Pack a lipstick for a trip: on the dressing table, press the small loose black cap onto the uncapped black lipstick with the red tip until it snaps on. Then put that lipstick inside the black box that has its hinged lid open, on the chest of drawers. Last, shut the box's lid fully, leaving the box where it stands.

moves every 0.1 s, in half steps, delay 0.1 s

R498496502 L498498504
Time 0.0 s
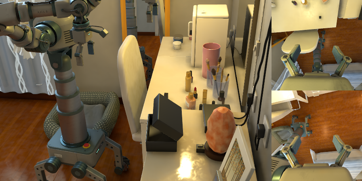C531 R445645552500600500470500405096e366596545 L516636635500600500469500405096e483596708

B501497500
B504489500
B507477500
B511465500
B514455500
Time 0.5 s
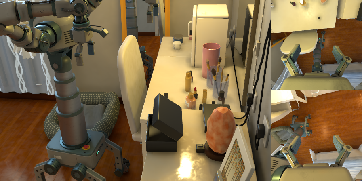C531 R446644546499600499470498405096e365596535 L517636629499600499469499405096e483596698

B517448500
B518443499
B519440499
B520439500
R498496508 B520441500
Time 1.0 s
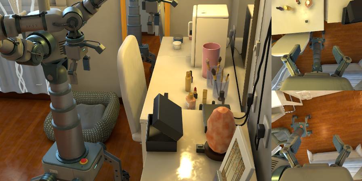C531 R445645509500600500470500405096e365596502 L516636592500600500468500405096e482596665

B519443499
B517448499
B515455500
B512464500
B508473500
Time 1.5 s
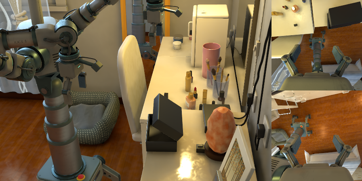C531 R445646481500600500470500405096e366595475 L516636564500600501468500405096e483596639

B504485500
L499496514
hold
hold
hold
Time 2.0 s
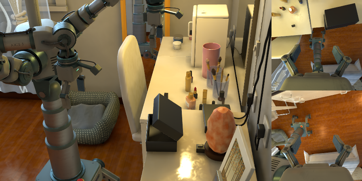C531 R445645480499600499470499405096e366594472 L516636563500600500468500405096e483596636

hold
hold
hold
hold
hold
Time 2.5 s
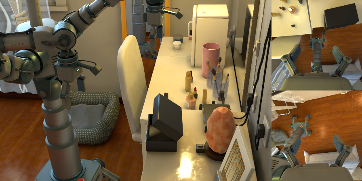C531 R445646478500600500470500405096e365596470 L516636560500600500468500405096e483596633

hold
R498496506 L501510518500500500460 B500500500
L504528532500498500460
L509550550500498500460
L513566565500498500467
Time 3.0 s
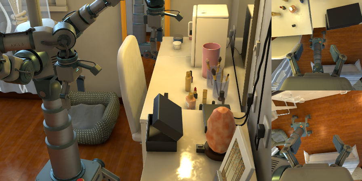C531 R444646478500600500470500405096e365596470 L517643566500600501469500405065e485598640

R500496504 L516574575498496500500
L516574577498496500500e515524569
L514574575500496500500
L514574573
L514576573500496500500
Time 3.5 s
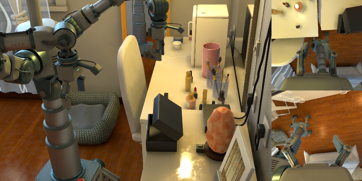C531 R445645478500600500470500405096e365596470 L522664586500600500472500404050e489605661

L514576575500496500500
L514576575500496500500e505534552
L516576573500496500500
L514576571500496500500
L513580569500496500500
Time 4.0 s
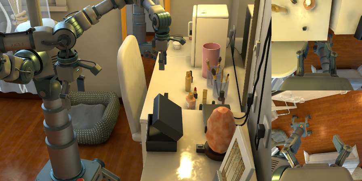C531 R445645478500600500469500405096e365596470 L526686606500600499476499403051e490615677

L513584565500496500500
L511586560500496500500
L509590554502496500500
L508592546e505558522
L506594538500498498500e507556514
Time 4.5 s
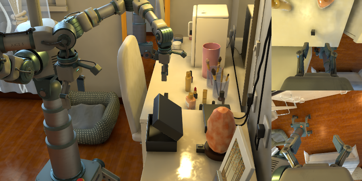C531 R445645478500600500469500405096e365596470 L530711621499600500479500402050e491629686

L503590528500496498500
L501566518e506540502
L501540510e504538504
L500516506e500526502
L498504502e500510502
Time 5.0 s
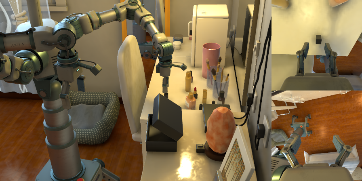C531 R445646478499600500470500405096e365596470 L531727625500600500481500402051e492639687

Le502500496
hold
hold
L500506496
L504516492
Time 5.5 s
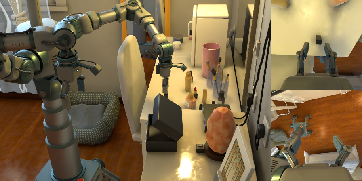C531 R445645478500600500470500405096e365596470 L531728624500600500481500402050e492639687

L503528490
L502538494
L500540496
L498536502
L498526502
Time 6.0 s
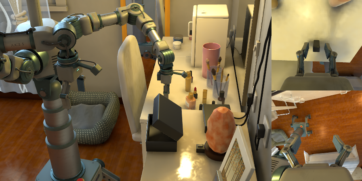C531 R445645478500600500470500405096e365596470 L531738623500600500481500402050e494645683

L498516502
L498506500
hold
hold
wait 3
L498494504
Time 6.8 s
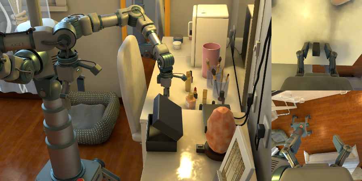C531 R445645478500600500470500405096e365596470 L531740622500600500481500402050e494646682

hold
hold
hold
L498498502500500500460
L498498502500500500460
L498498502500500500460
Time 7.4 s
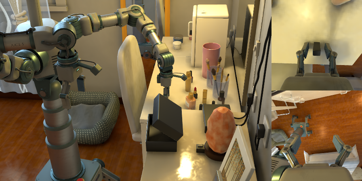C531 R445645478500600500470500405096e365596470 L531740623500600500481500402044e494646683

L498498500500500500464
hold
hold
L498488502
L498472502
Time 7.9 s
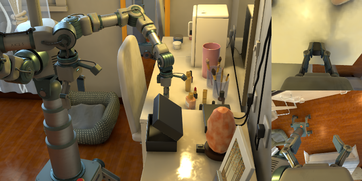C531 R445645478500600500470500405096e365596470 L531740623500600500481500402020e494646683

L502448502
L506422502e494462508
L520412503500498502500e496460502
L538420502500494502500e501472490
L558438503500486500500e509482476
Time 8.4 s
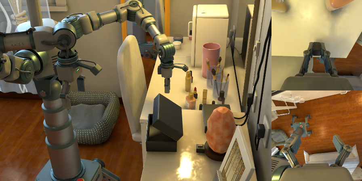C531 R445645478500600500469500405096e365596470 L535723623500600500482500402020e493637685

L574460506500474500500
L586476508500470500500
L592486507500470498500
L592494507500472498500
L588496506500472498500
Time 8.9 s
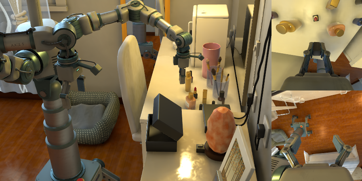C531 R445645478500600500470500405096e365596470 L557715624499600499506500400020e498639671

L568506505502478498500
L538520504502488496500
L516526503
L504520504
L498510504
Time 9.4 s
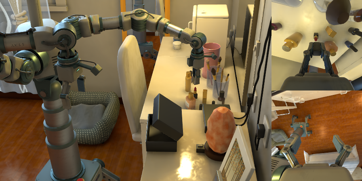C531 R445645478500600500470500405096e365596470 L570719624500600500519500402020e500646660

hold
L496500502
hold
hold
hold
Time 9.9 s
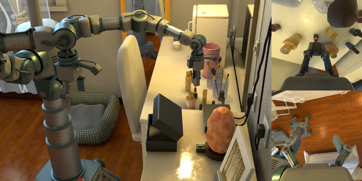C531 R445645478500600500469500405096e365596470 L570720625500600500519500402020e500646661

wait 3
L496502506
L496510508
L496520506
L496524504
L496526502
L498526502
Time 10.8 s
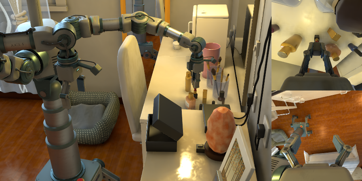C531 R445645478500600500470500405096e365596470 L570725626500600500519500402020e500649660

L498520502
L498512502
hold
hold
hold
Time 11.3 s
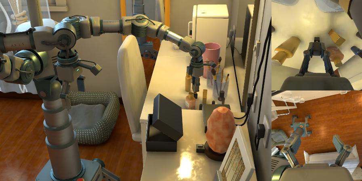C531 R445645478500600500470500405096e365596470 L570730626500600500519500402020e500652659

L496506502
L496516502
L498520502
L498516502
L498518502
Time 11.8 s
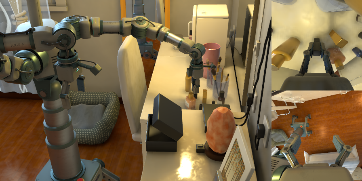C531 R444645478500600500470500405096e365596470 L570732626500600500519500402020e500654658

L498524502
hold
L498520502
L498500502
L498478502
